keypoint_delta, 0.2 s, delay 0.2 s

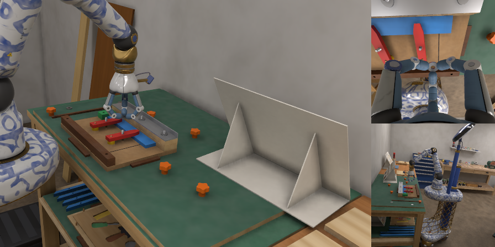R -159 466 1100, 0 100 -2, 10 -2 -100, 18, tips 0 -18 132, 15 8 132, -14 7 133. Base. Camera 593, 3 39 92, 100 -8 0

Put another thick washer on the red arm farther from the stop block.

R501500500501500485498501514t500504498i494496496m507497495 B500536499
